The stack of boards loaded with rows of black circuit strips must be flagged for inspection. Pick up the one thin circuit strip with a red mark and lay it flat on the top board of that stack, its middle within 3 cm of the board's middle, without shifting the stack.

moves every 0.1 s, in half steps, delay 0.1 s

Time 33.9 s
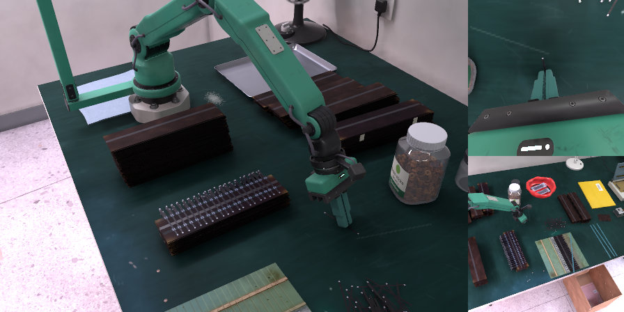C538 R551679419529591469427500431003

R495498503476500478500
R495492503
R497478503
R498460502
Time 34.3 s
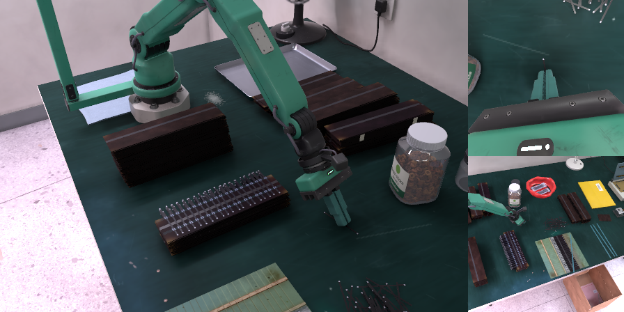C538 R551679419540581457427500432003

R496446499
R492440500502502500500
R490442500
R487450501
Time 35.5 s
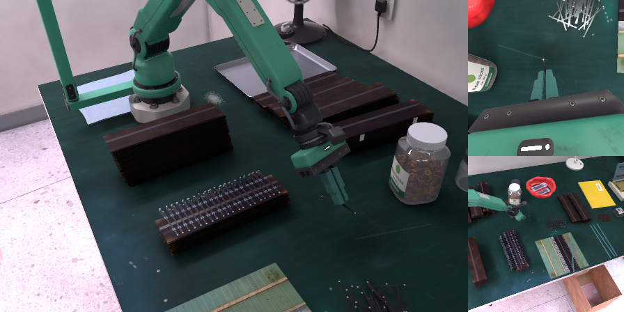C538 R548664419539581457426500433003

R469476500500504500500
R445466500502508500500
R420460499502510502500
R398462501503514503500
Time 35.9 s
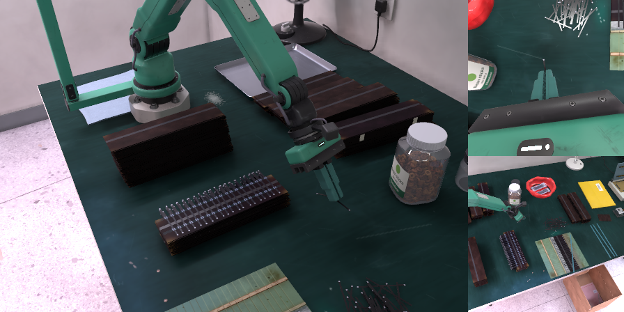C538 R544661419539581456425500434003

R380466499503518503500
R369478499505520503500
R363486499507522506500
R361500499509522506500
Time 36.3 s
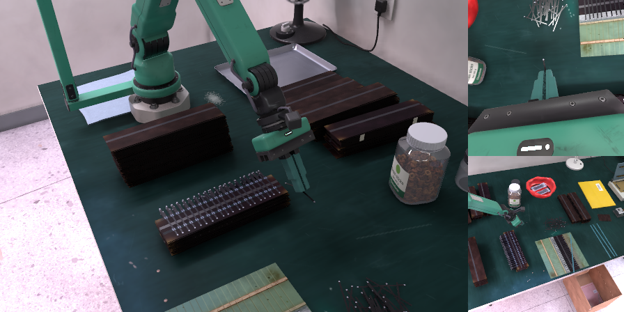C538 R525655419533582454419500442003

R363510499511524506500
R369524501515522507500
R381536503516522510500
R407544503518516510500
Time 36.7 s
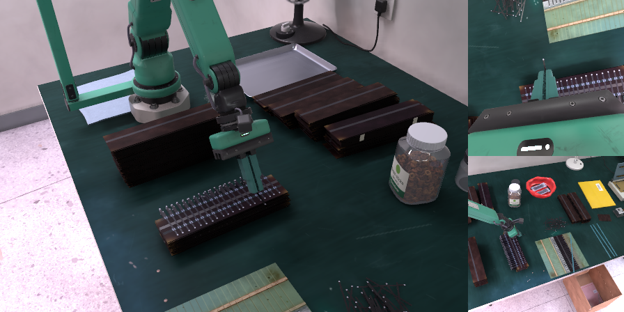C538 R503656419524586455412500453003

R434546502517512508500
R461540502515506507500
R481528502509504504500
R492516500
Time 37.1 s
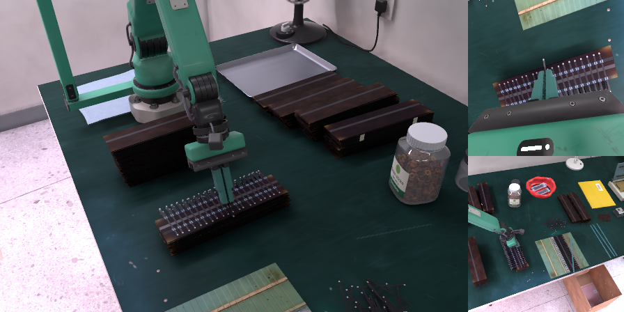C538 R490663420516591462408500460003

hold
hold
hold
hold
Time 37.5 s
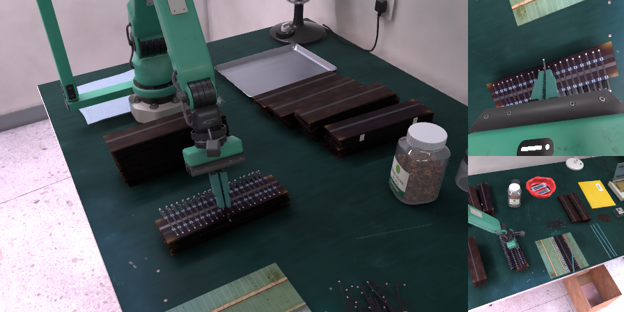C538 R489665420515592464408500461003

R501500504
R500502508
R499504512
R497504514502498500500
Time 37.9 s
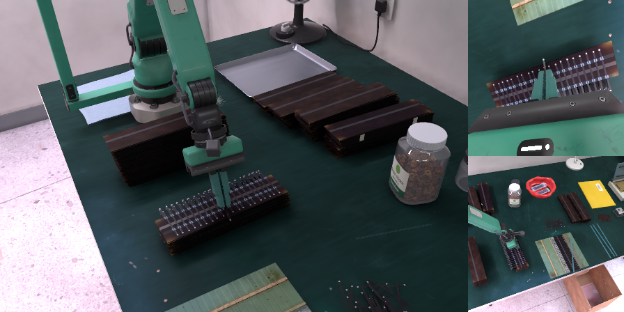C538 R489665420515592464408500461003

R497504516
R497506512
R501508506500500500500
R502510502
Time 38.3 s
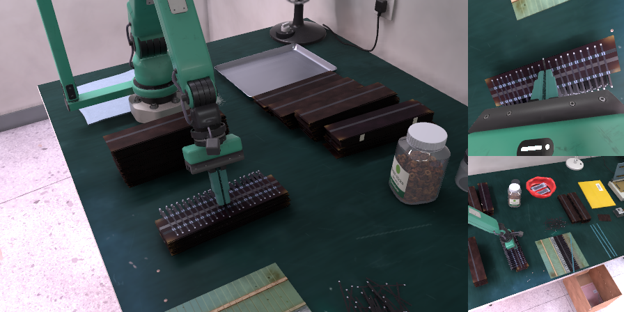C538 R488666423515592465408500460003

R500512502
R500512500
R500512500
R500514500
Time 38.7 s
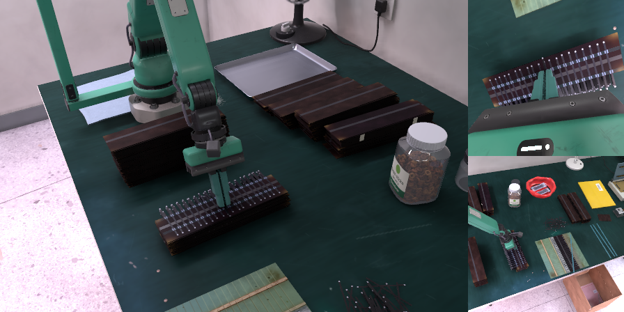C538 R488668423515592465408500460003

R500500500
hold
hold
hold
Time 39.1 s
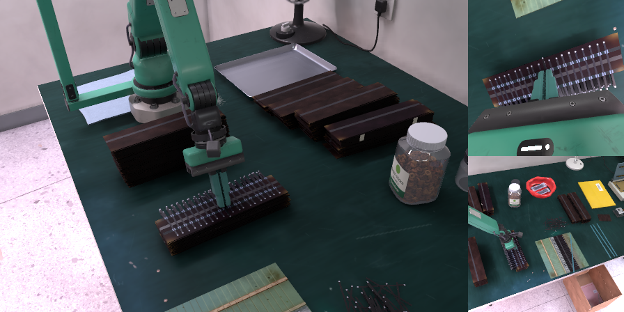C538 R488668423515592465408500460003

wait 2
R500498500
R500498500500500500511
R500496500
hold
R500498500
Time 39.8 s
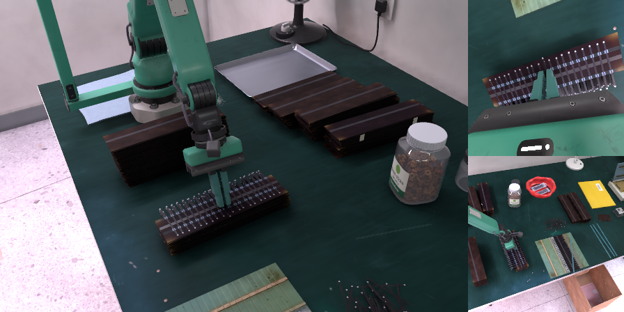C538 R488667423515592465408500460014

hold
hold
R500484500500500500504
R500468502498500500520
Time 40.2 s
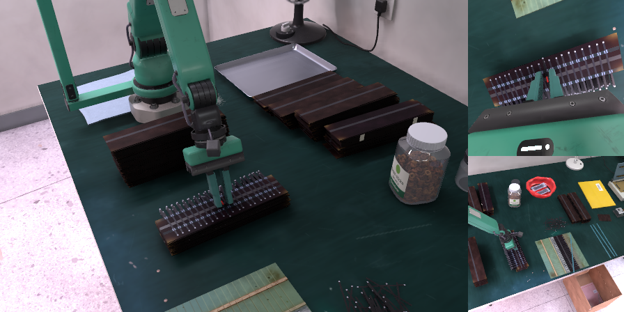C538 R488667423515592465408500460014

R497442505496500499500
R496426511495500497515
R492408519489500496500
R488402528485500493516
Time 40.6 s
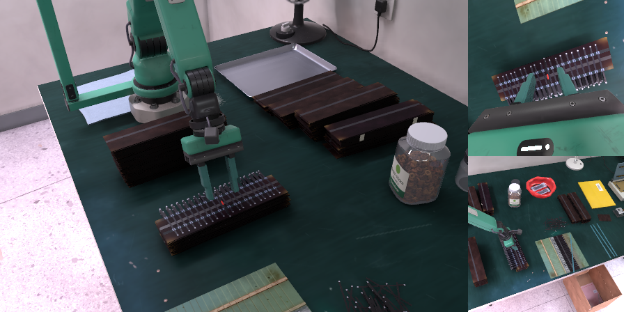C538 R488659424516592463408500460049

R485408532481500492500
R485424532481500492515
R488446526485500495500
R492466519489500496500
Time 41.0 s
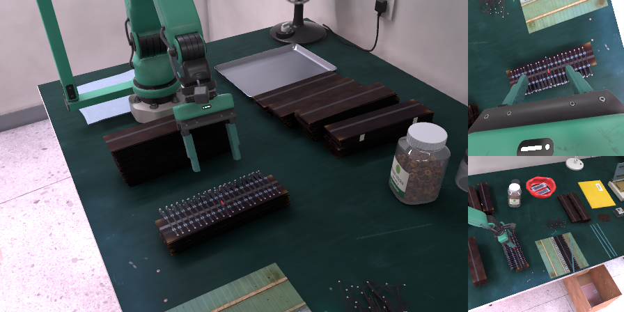C538 R486644429520587454408500460080

R496482509
hold
hold
hold
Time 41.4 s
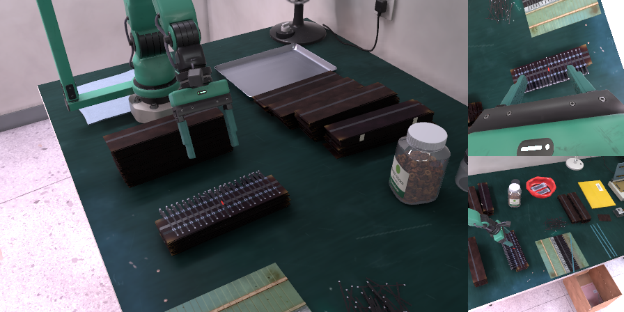C538 R485639431522584450408500460080

hold
hold
hold
hold
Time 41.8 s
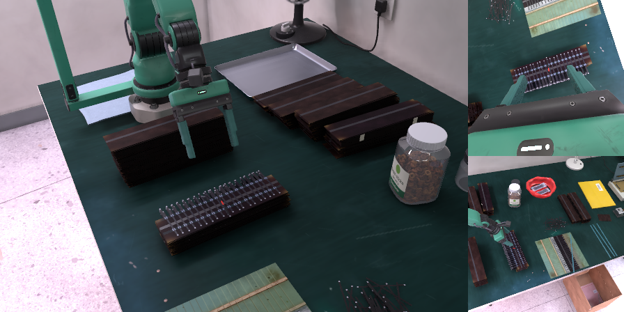C538 R485639431522584450408500460080

hold
hold
hold
hold
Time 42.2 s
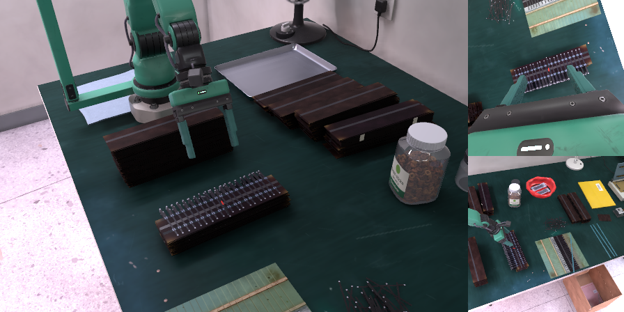C538 R485639431522584450408500460080

done
